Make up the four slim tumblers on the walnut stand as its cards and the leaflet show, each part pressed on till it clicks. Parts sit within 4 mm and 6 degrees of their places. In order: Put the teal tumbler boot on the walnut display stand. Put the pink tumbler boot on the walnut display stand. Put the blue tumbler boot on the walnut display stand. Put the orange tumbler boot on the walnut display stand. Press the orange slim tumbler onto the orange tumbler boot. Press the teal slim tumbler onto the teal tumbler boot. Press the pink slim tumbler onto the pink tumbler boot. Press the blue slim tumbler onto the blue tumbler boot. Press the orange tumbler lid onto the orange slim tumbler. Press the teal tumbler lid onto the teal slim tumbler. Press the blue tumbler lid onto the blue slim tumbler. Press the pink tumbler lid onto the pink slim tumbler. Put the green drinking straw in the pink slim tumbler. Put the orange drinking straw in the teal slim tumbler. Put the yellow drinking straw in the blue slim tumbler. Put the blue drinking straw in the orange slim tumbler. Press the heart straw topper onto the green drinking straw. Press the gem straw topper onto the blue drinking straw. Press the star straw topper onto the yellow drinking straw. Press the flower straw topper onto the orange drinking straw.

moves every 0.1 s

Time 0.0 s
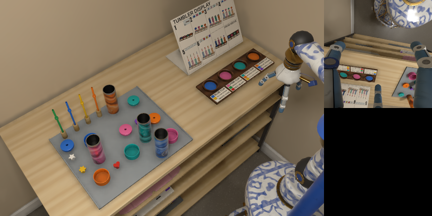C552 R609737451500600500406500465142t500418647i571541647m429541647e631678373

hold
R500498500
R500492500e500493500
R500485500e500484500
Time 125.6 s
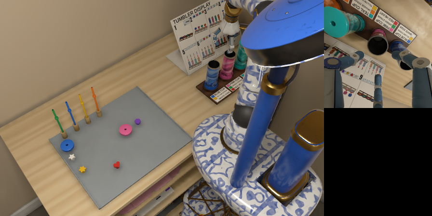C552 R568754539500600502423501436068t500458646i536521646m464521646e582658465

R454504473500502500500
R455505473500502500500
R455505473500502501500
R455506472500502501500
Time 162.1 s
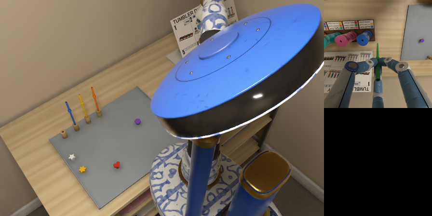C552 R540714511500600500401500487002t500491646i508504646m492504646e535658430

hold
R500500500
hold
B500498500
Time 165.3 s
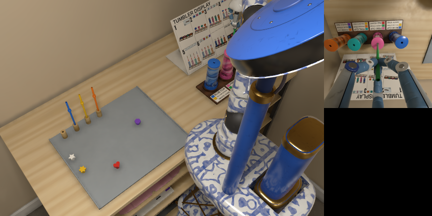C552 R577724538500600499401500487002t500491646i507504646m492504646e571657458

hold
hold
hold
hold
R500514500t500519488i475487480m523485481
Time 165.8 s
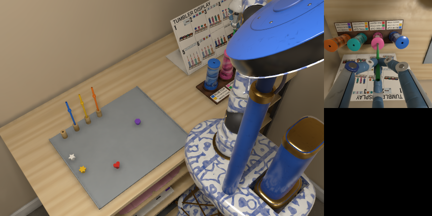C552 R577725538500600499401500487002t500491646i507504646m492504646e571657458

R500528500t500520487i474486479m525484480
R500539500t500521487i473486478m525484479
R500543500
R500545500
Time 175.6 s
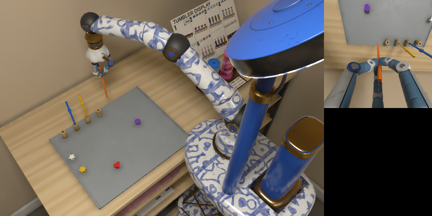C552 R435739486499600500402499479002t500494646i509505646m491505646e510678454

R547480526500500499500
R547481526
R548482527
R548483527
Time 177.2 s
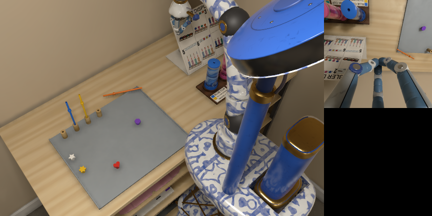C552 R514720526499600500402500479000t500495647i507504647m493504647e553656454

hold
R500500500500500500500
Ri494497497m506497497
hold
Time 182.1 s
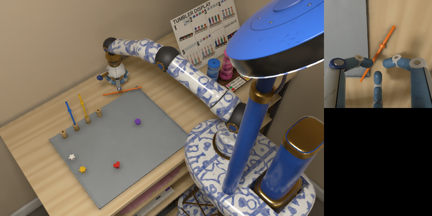C552 R441796515500600500480500598024t500480632i517510632m483510632e501707468

R500525501
R500526500
R500522500
R500517500
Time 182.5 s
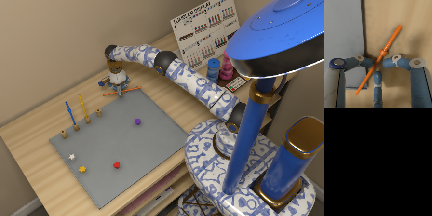C552 R441806515500600500480501598024t500480632i517510632m483510632e500713469

R500509500
hold
hold
Rt500501502i498499501m502499501
R501502501501500500500t500504502i496498501m504498501
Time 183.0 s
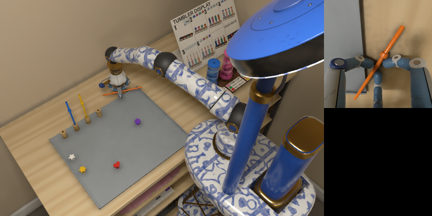C552 R441808515500600499480501598022t500482631i517509633m483510633e500714469

Rm504498500
Rt500504501i495498500m505497500
R500502500t500503501i495497500m505497500
Rt500499501i495497500m505497500
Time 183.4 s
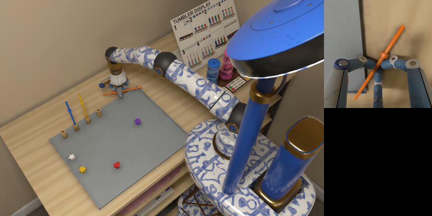C552 R441808515500600500480500598012t500486633i512507634m488507634e500714469

Rt500500499i498499498m502499498
Rt500502498i497497496m503498496
hold
Rt500504499i497497498m503497498
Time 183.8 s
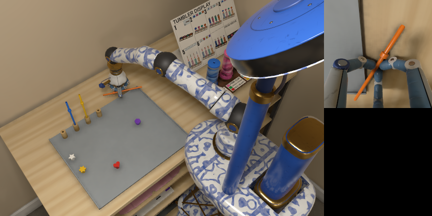C552 R441808515500600500480500598009t500486631i510506631m490507631e500714469

Rm502497499
Ri498497499
Rm501497499
hold
R500499500
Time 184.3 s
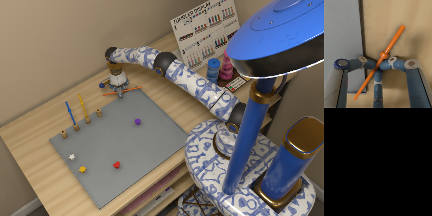C552 R441808515500600500480500598009t500487632i510506632m490506632e500714469

R500496500i497497498m503498498
R500493500
R501491500
R501492500
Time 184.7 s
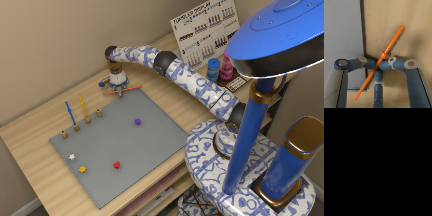C552 R441806515500600500480500598008t500486633i509506632m491507632e500712469

R500492500
R500492500
R500492500
R500492500
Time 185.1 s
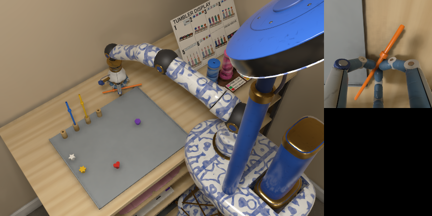C552 R441802515500600500480500598008t500486633i509506632m491507631e500710468

R500492500
hold
hold
hold
hold
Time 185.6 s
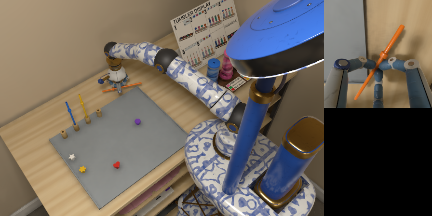C552 R441801515500600500480500598008t500486633i509506632m491507631e501709468

hold
Ri498498498m501497499
R500500499
hold
hold
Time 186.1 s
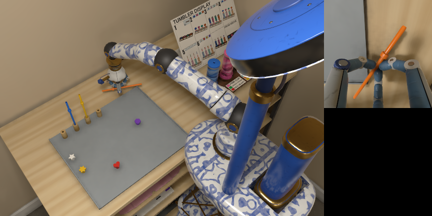C552 R441801515500600500480500598008t500486633i509506631m491506632e501709468

hold
R499490498501501501500
R498482496502503504500
R496479492505505509500
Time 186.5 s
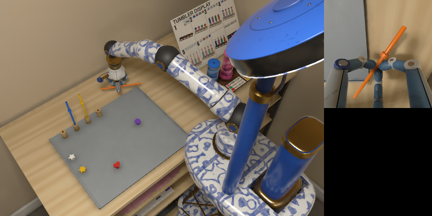C552 R440796514496600503483497598008t500486633i509506631m491506632e502704467

R496483490508507512500
R495484488509508514500
R494486487508509516500
R494487486507509516500
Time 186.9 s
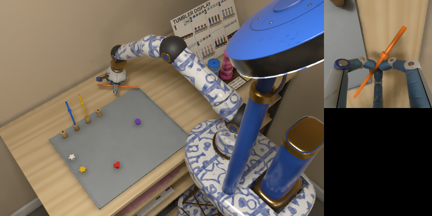C552 R437790509476596516497482598008t500486633i509506631m491506632e506687459

R493488486507508516500
R493489486507508516500
R493489486507508516500
R493488486506507517500
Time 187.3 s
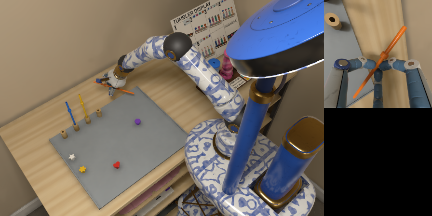C552 R434785504457585530514474596008t500486633i509506631m491506632e510677451

R493488486505507517500
R493489487505507517500
R493488487505506518500
R493488487505506518500
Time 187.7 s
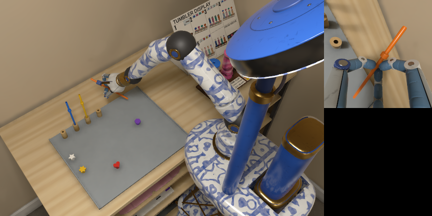C552 R430779498440570540530473592008t500486633i509506631m491506632e512673448

R493488488505506518500
R493489487504505519500
R493489486504505519500
R493490487504505519500e491507497
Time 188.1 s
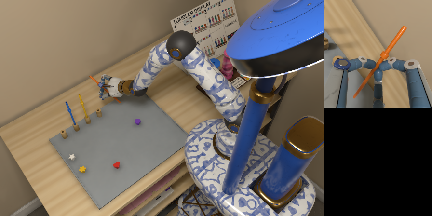C552 R427773493428549549544478587008t500486633i509506631m491506632e512673448

R491490486504504519500
R491490487503503519500
R492490488503503519500
R492490487503502520500
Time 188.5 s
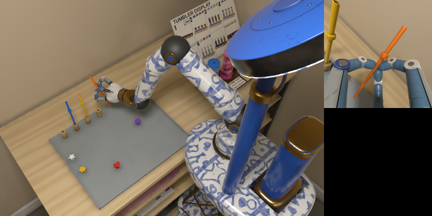C552 R423768488420526554553488584008t500486633i509506631m491506632e508677447

R492489487503502520500
R492489488503501520500
R492491488503501518500
R492498489502500512500
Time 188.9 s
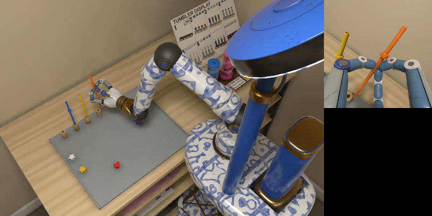C552 R420763482417503556556499583008t500486633i509506631m491506632e502684448

R493504491
R496504495
hold
hold
hold
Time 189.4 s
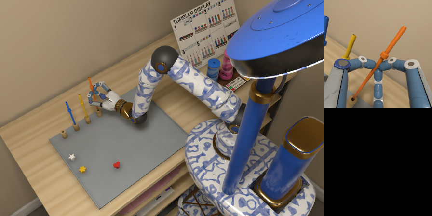C552 R419764481417500556556500583008t500486633i509506631m491506632e499688447

R501504498505500503500
R502508496509500505500
R501512497507500504500
R501512499
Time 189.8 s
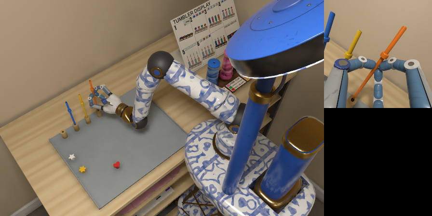C552 R419767480417492555556496583008t500486633i509506631m491506632e495694447

R501511500
R500511500
R500508500t500504498i497497499m502498499
R500504500
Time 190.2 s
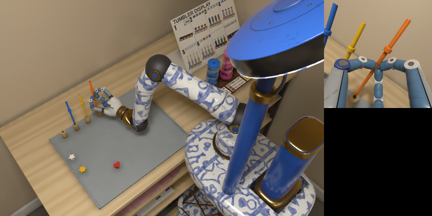C552 R419770480417491555556496583006t500487632i509506632m493506631e494698448

hold
hold
R500498500
R500494500
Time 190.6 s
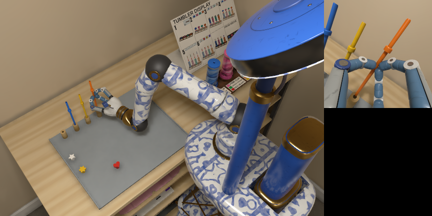C552 R419770480417491555556496583006t500487633i508506632m493506631e494697448

R500492500
R501492500
R500495500
hold
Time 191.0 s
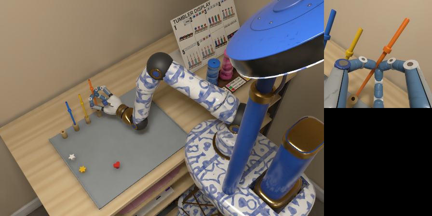C552 R419768479417491555556496583005t500487632i507506632m493506631e495695448

R500499500
hold
hold
R500501501498500500500
R501502500496500499500
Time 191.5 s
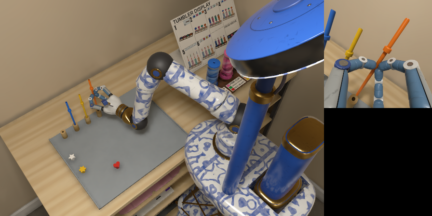C552 R419768480417493556556497583005t500487632i507506632m493506631e495695448

R501503500496500499500
R501503500496500499500
hold
hold
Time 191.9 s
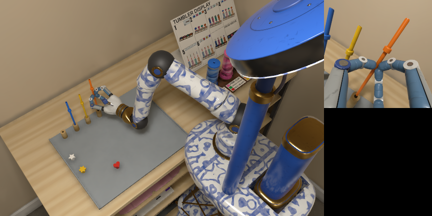C552 R419769480417496556556500583005t500487632i507506632m493506631e496694448

hold
R500503500
R500506499
R500507499
R500507500
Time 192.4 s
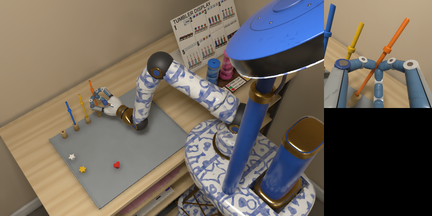C552 R419771479417496556556500583005t500487632i507506632m493506631e495695449

R501507500
R501506500
R500503500
hold
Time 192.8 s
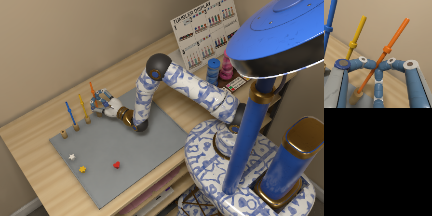C552 R420773479417496556556500583005t500487632i507506632m493506631e494697449

hold
R500507500
R500514500
R500517500e493514498
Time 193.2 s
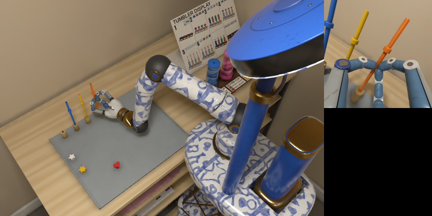C552 R419776479417496556556500583005t500487632i507506632m493506631e493700449

R500515500
R500509500
hold
hold
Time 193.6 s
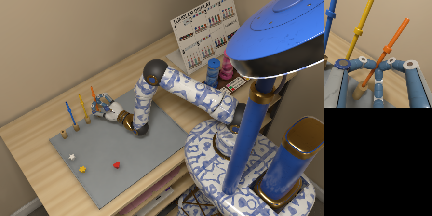C552 R419780479417496556556500583005t500487632i508506632m493506631e491704449

hold
Rt500502498i499498498m500498498
Rt500497499i505501499m495501500
Rt500492500i510504500m489504501
Rt500491501i512505502m488505502
